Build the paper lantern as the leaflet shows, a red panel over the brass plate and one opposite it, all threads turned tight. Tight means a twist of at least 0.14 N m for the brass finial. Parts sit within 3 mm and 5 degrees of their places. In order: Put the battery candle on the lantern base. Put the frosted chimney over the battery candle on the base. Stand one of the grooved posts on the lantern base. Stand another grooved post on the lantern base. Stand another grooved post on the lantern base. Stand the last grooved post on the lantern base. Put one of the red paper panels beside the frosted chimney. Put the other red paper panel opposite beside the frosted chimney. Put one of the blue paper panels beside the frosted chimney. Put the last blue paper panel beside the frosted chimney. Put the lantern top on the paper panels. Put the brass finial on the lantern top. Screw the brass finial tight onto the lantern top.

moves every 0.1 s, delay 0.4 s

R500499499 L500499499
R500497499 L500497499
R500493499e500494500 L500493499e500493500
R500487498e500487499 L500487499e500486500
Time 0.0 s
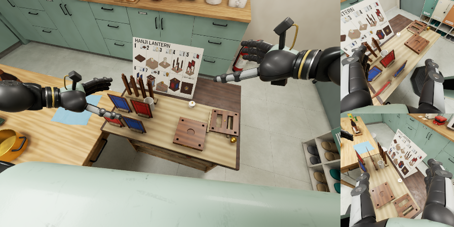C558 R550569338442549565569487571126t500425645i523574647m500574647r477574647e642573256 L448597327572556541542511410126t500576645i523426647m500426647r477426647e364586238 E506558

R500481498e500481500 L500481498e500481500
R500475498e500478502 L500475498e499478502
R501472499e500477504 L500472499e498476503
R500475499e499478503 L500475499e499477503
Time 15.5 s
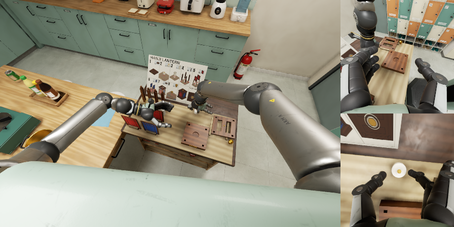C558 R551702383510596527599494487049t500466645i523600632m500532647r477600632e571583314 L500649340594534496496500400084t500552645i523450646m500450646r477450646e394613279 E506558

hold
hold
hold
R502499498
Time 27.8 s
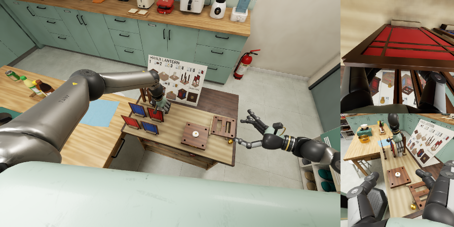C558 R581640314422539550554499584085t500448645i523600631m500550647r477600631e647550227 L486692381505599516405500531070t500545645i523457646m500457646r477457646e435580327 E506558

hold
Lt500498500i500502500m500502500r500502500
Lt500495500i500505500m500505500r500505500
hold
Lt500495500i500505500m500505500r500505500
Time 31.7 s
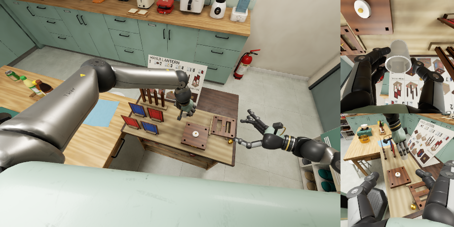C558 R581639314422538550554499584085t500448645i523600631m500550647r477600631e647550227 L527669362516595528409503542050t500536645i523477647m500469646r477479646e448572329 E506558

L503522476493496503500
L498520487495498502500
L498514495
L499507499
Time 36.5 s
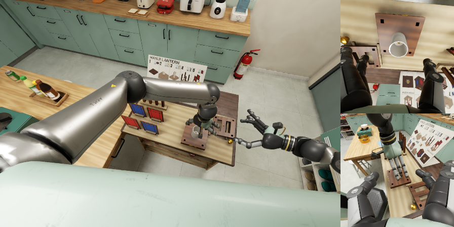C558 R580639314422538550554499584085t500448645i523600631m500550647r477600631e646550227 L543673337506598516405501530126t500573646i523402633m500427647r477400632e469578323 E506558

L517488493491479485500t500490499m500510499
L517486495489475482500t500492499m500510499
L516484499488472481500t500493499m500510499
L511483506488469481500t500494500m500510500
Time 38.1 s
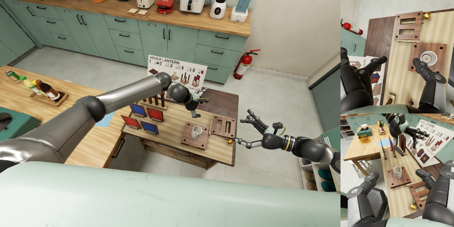C558 R581639314422538550554499584085t500448645i523600631m500550647r477600631e647550227 L541654360558578523486537408056t500544645i523398629m500471647r477401632e428600315 E506558

L444502522495475493500t500499500m500502500e470503481
L445504520496477494500t500496499i500502502m500509498r500498498e472502482
L444505519496478494500t500497499i500500501m500501500r500497497e475501482
L443505517496478495500t500494500e476500481
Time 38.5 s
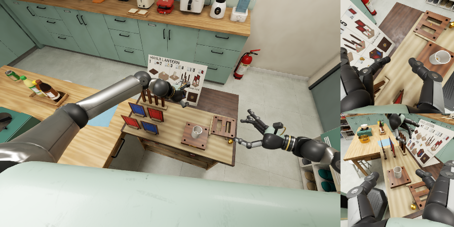C558 R581639314422539550554499584085t500448645i523600631m500550647r477600631e647550227 L520651374556574538531524408039t500534645i523398629m500477646r477401632e413602309 E506558

L443506513497478495500m500496501r500496496e477499481
L441508510498478495500t500499500m500501500e475498479
L442508508499480496500t500498500m500498500r500498498e477497480
L443508508499481497500m500499500
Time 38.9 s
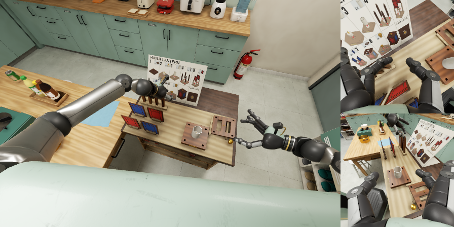C558 R581639314422538550554499584085t500448645i523600631m500550647r477600631e647550227 L496653384547572551564513424028t500529645i523398630m500483646r477402633e401603301 E506558

L447509508499482497500e490506480
L457512510499485497500r500498498e501516481
L471514511499489497500e508516489
L484513511500493499500
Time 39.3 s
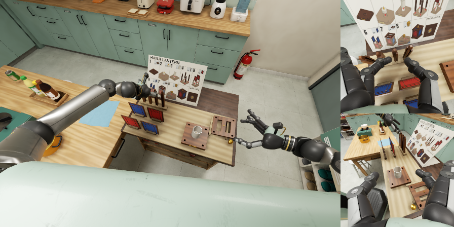C558 R581639314422538550554499584085t500448645i523600631m500550647r477600631e647550227 L470656390534572561585505448027t500525645i523398629m500480646r477402633e390602292 E506558

L495509509r500496497
L500505505
L500501500500500500500
L500499498r500496496
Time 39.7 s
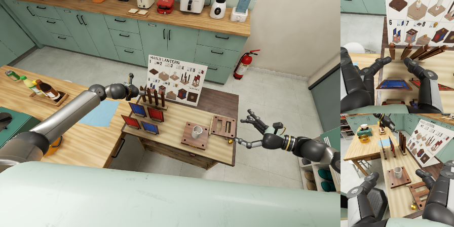C558 R581639314422539550554499584085t500448645i523600631m500550647r477600631e647551227 L452661395523572566595499468027t500524645i523398629m500479646r477404635e389606285 E506558

Lr500496496
L500500500
L501502504
L502506508
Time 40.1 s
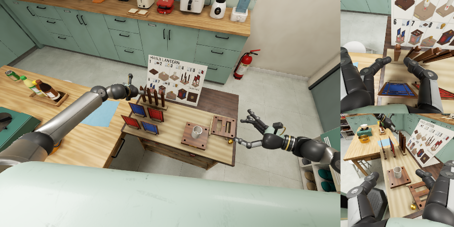C558 R581639314422539550554499584085t500448645i523600631m500550647r477600631e647551227 L450664397521572567595500470027t500524645i523398629m500479646r477401633e390607285 E506558

L503511513
L504514516
L504513514
L503509509
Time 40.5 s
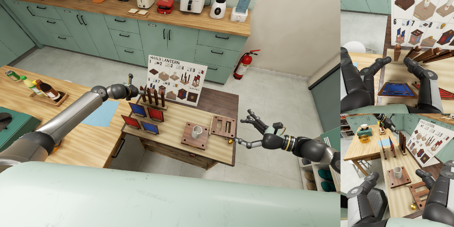C558 R581639314422539550554499584085t500448645i523600631m500550647r477600631e647551227 L451665398521572567595499470027t500524645i523398629m500479646r477401633e391608286 E506558

L501505503
L500501500
hold
hold
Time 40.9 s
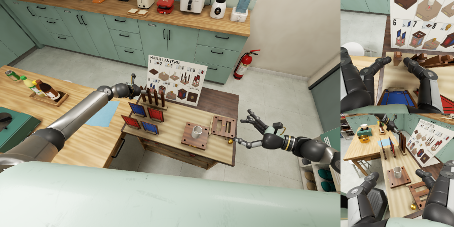C558 R581639314422539550554499584085t500448645i523600631m500550647r477600631e647551227 L452670405522572566595499470027t500524645i523398629m500479646r477401633e397610290 E506558

Lt500498500m500501500
Lt500495500m500504500
L499499499
Lt500495500m500504500
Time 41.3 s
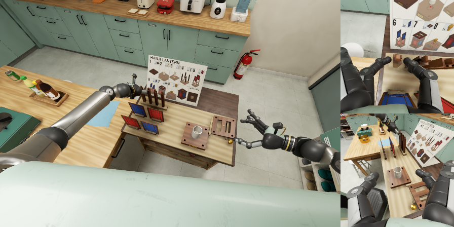C558 R581639314422538550554499584085t500448645i523600631m500550647r477600631e647550227 L453672406521572567595500470027t500524645i523398629m500479646r477401633e399610291 E506558

Lt500495500m500504500
Lt500495500m500504500
Lt500495500m500505500
Lt500497499m500505498r500496497
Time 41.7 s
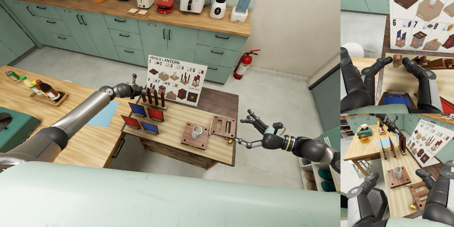C558 R581639314422539550554499584085t500448645i523600631m500550647r477600631e647551227 L453672406521571567595500470020t500520645i523398629m500482646r477401633e399610291 E506558

Lt500492496i500503503m500513494r500499499
Lt500487494i500506505m500521490r500503502
L499498499t500486494i500506505m500521490r500506505
L499494499t500486494i500506505m500521490r500506505
L499487499i500506505r500506505
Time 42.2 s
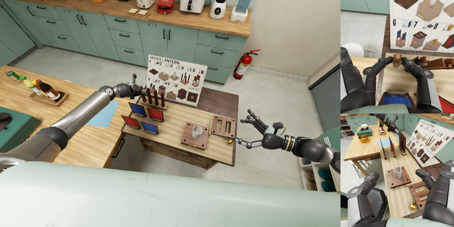C558 R581639314422539550554499584085t500448645i523600631m500550647r477600631e647551227 L453672406521571567595500470015t500516645i523398629m500484647r477401632e398610291 E506558

L499478499i500507505r500506505
L500471499e493491505
L502465497501503503500
L505462494501508507500i500504503r500503502
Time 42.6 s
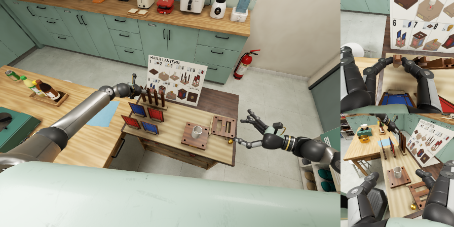C558 R581639314422539550554499584085t500448645i523600631m500550647r477600631e647551227 L453671406521571567595500470012t500515644i523403634m500486646r477404635e398610291 E506558

L513459488501517513500i500505503
L520458483502525520500
L525456478503532526500i500501500e500474524
L528456476503536529500i500501500e505471530
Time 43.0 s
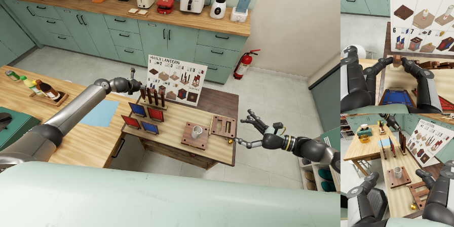C558 R581639314422539550554499584085t500448645i523600631m500550647r477600631e647550227 L453659405521571567595502469012t500515644i523410639m500486646r477410639e395606292 E506558

L528461475504537530500i500502501
L528469474504538530500i500504502e514473530
L526481474504539529500e509464528
L525491475504540529500e505456527
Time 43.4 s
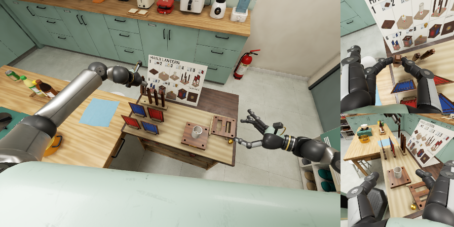C558 R581639314422539550554499584085t500448645i523600631m500550647r477600631e647550227 L461642398523575562575527440012t500515644i523415642m500486646r477412641e393598298 E506558

L522500474504540528500i500503501e507457524
L522503474504539527500e511460522
L522504474505540527500e515464520
L521502476505540526500i500502501e518467518
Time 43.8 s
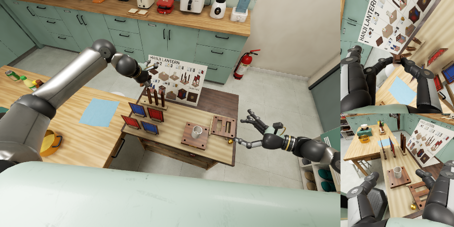C558 R581639314422538550554499584085t500448645i523600631m500550647r477600631e647550227 L473629388521580556514554417012t500515644i523418643m500486646r477413641e396585310 E506558

L520502475505541526500e521467517
L518501476505541526500e524467516
L518501476505541526500e527467515
Re500502500 L517500477506541525500e527471512
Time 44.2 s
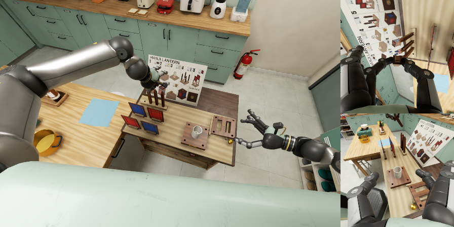C558 R581639314422538550554499584085t500448645i523600631m500550647r477600631e647550227 L483630377517584551445551434012t500515644i523421644m500486646r477413641e400568319 E506558

L517503477506541524500e528479511
L516507476506541525500e532479509
L516508479506541525500e535478508
L514512479507541525500
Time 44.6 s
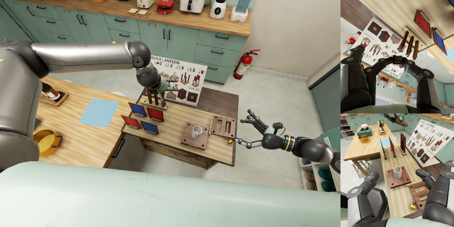C558 R581640314422538550554499584085t500448645i523600631m500550647r477600631e647551227 L492632367514586548403522487012t500515644i523422645m500486646r477413641e410554326 E506558

L514512479507540524500
L514512480507540524500
L514511481507540525500e537496503
L514509480508540525500e538493501
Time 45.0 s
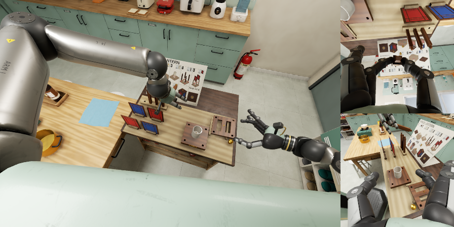C558 R581639314422538550554499584085t500448645i523600631m500550647r477600631e647550227 L499634357511587549414484548012t500515644i523422645m500486646r477413641e424543330 E506558

L514506481508540525500e537493499
L514505481509540525500e538493497
L513505482509540525500
L512506483509538525500
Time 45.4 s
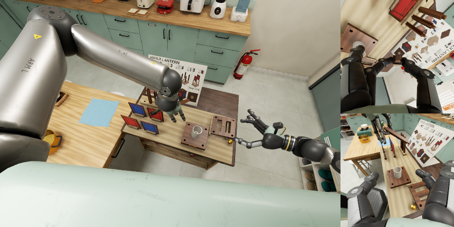C558 R581639314422538550554499584085t500448645i523600631m500550647r477600631e647550227 L506640349510585552468453582012t500515644i523422645m500486646r477413641e438542332 E506558

L513509483510539526500
L513511483511538526500
L513515483512538526500
L513518483512536526500e540516487
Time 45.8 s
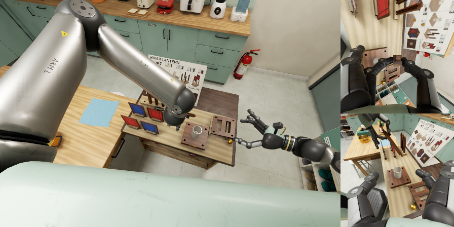C558 R581639314422538550554499584085t500448645i523600631m500550647r477600631e646550227 L512643342511582557538444574012t500515644i523422645m500486646r477413641e454539331 E506558

L513520483513536526500e534523487
L511521485512533523500e523528491
L507522489508524517500e509529496
L504523492506517512500e503529499
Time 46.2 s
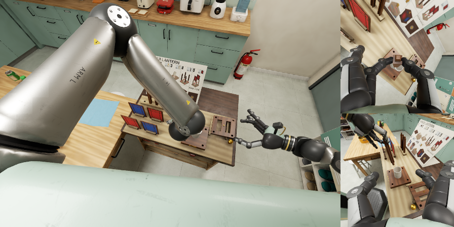C558 R581639314422538550554499584085t500448645i523600631m500550647r477600631e646551227 L518648335514577563588461528012t500515644i523422645m500486646r477413641e472540327 E506558

L502519496503509506500e496525501
L500512498e494516502
L499507498e496509501
hold
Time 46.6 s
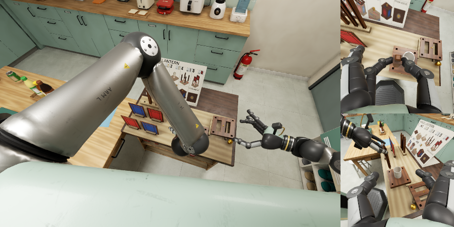C558 R580640314422538550554499584085t500448645i523600631m500550647r477600631e646551228 L523658329519572567597494478012t500515644i523422645m500486646r477413641e482552323 E506558

hold
L498499499
hold
hold
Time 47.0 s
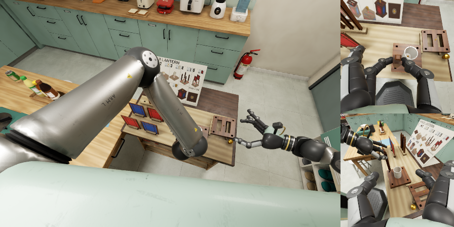C558 R580639314422539550554499584085t500448645i523600631m500550647r477600631e646551227 L524664328521571567596500471012t500515644i523422645m500486646r477413641e481560323 E506558

L498500498500501501500e496503502
L498501497499502501500e491504504
L497502497498502501500e487505505
L497502497e489506505
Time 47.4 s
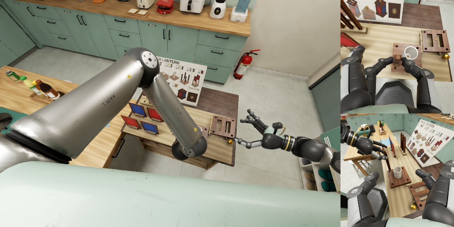C558 R580639314422538550554499584085t500448645i523600631m500550647r477600631e646551227 L524664328521571567596500471012t500515644i523422645m500486646r477413641e481560323 E506558

hold
hold
hold
L499500498500501500500
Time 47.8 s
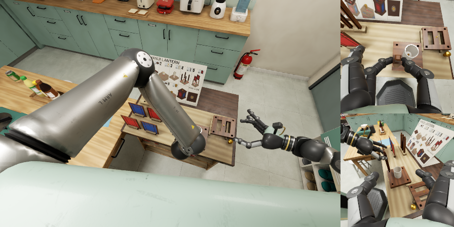C558 R580639314422538550554499584085t500448645i523600631m500550647r477600631e646551227 L523665328521573566595501469012t500515644i523422645m500486646r477413641e478561324 E506558

L500502498e494505502
L499503498499501499500e488508503
L498504499e489508503
L499504499e492509501
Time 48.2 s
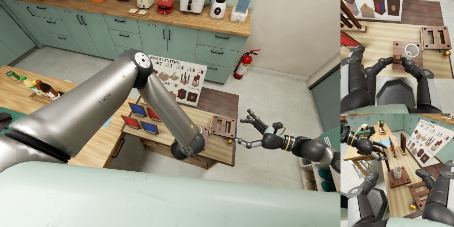C558 R580639314422538550554499584085t500448645i523600631m500550647r477600631e646551227 L523665328521573565595501468012t500515644i523422645m500486646r477413641e476562325 E506558

L500504499e492510500
L499504498e492510500
L499504499e493508500
L499504499e493508500
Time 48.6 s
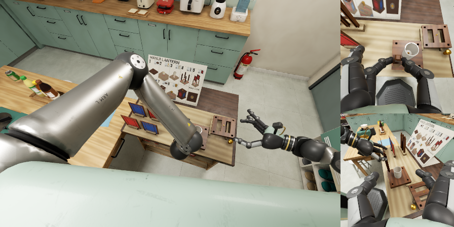C558 R580639314422539550554499584085t500448645i523600631m500550647r477600631e647550227 L524667327523573564594500467012t500515644i523422645m500486646r477413641e473565326 E506558

L499504499e493508500
L498504499e493508500
L498504499e493508500
L499503498e495507498
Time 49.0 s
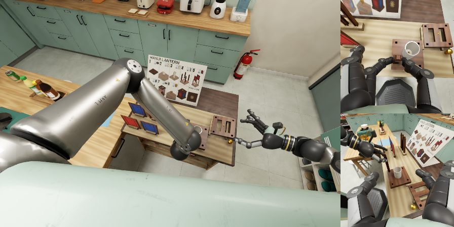C558 R580639314422538550554499584085t500448645i523600631m500550647r477600631e646551227 L524669327523573564594500467012t500515644i523422645m500486646r477413641e469569326 E506558

hold
L499499499
hold
hold
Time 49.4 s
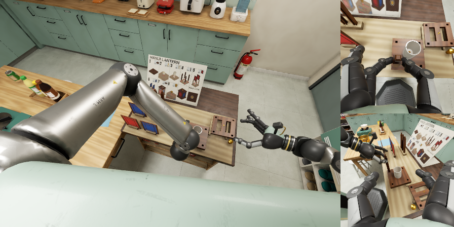C558 R581639314422539550554499584085t500448645i523600631m500550647r477600631e646550227 L524671327523573564594500467012t500515644i523422645m500486646r477413641e466573326 E506558

hold
hold
hold
Lt500492497m500512496
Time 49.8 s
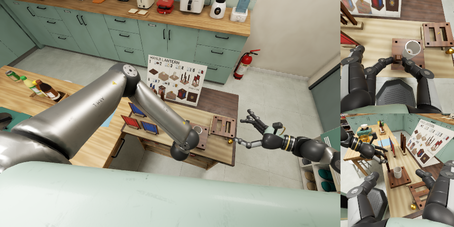C558 R581639314422538550554499584085t500448645i523600631m500550647r477600631e646551227 L524671327523573564594500467012t500515644i523422645m500486646r477413641e466574326 E506558

Lt500499500m500501500
Lt500501500m500499500
L498499498
L497495495t500501500
L497489492t500501500m500500499
L497479488t500505500m500496500e514494497
L498470486e539465495
L503462491i500498499r500499499e547443492
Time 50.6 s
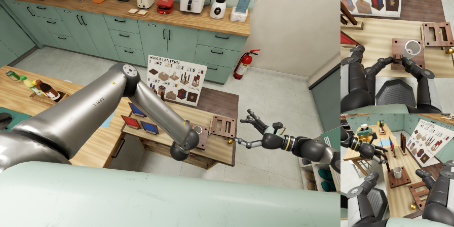C558 R581639314422538550554499584085t500448645i523600631m500550647r477600631e646551227 L524671327523573564594500467016t500517645i523422645m500483646r477413641e465574326 E506558

L509456498i500487493r500492494e535438492
L515451506t500502500i500481489e521435492
L517451511i500481488m500499500r500490492e514433489
L514462510i500488491r500491493e504452492
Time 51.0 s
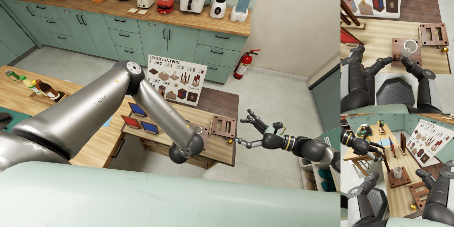C558 R581639314422539550554499584085t500448645i523600631m500550647r477600631e647550227 L523663323524573564594499467021t500520645i523422645m500481646r477413641e473568325 E506558

L509475506i500493494r500493494e498476496
L504487503i500495496r500495496
L501495500
L500499499
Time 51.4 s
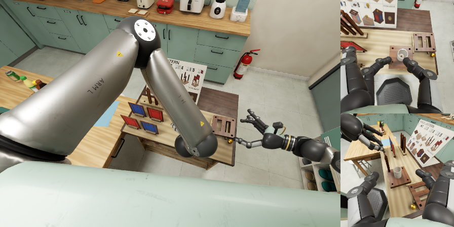C558 R580639314422538550554499584085t500448645i523600631m500550647r477600631e646551227 L528643325523573565594500467025t500522645i523406636m500480646r477405636e483540322 E506558

hold
hold
hold
hold
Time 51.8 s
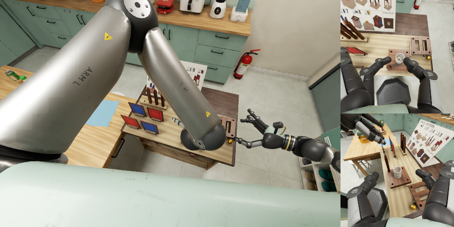C558 R580639314422538550554499584085t500448645i523600631m500550647r477600631e646550227 L531636327523573564594500467026t500523645i523398630m500479646r477398629e483532321 E506558

hold
hold
L498500500
L497500502499500500500
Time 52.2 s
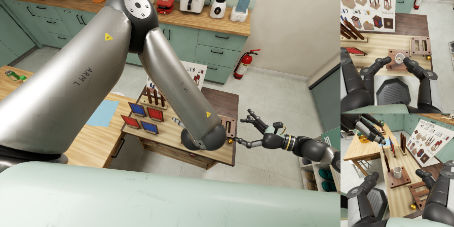C558 R580639314422538550554499584085t500448645i523600631m500550647r477600631e646550227 L532636327523573564594500467026t500523645i523398629m500479646r477397629e483533321 E506558

L496500505498500500500e486504508
L494501507497499500500e480505511
L493502509496500500500e475504512
L492502511495500500500e472505512
L491501514495500500500e466506513
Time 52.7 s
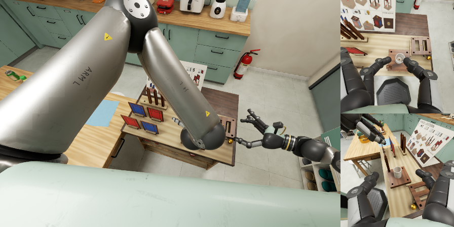C558 R580639314422538550554499584085t500448645i523600631m500550647r477600631e646550227 L531636327523573564594500467026t500523645i523398629m500479646r477397629e481533321 E506558

L489501516495500499500e461509513
L487501518495501499500e457511512
L485501520496501498500e454512510
L483501523496500498500e452512507
